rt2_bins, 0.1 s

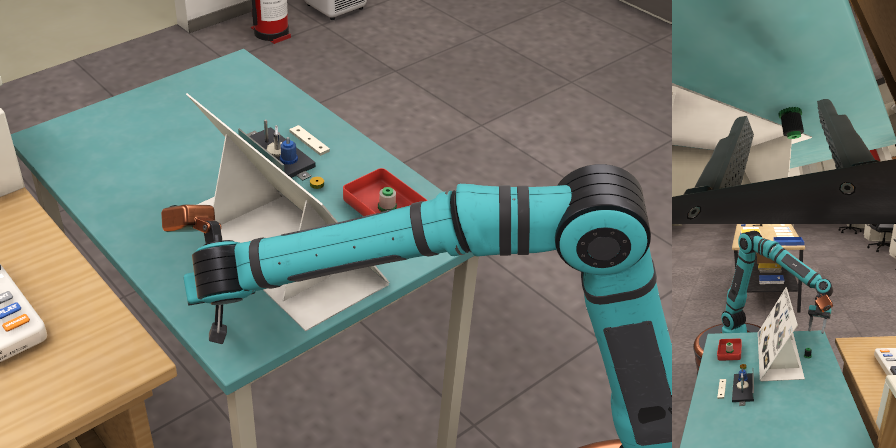R 806 263 873, 49 -40 -77, 63 77 0, 57. Base. Camera -60 1090 2012, 46 -62 -64, -81 -59 -1

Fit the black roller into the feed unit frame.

0 133 125 128 127 126 123 124 128 128 128
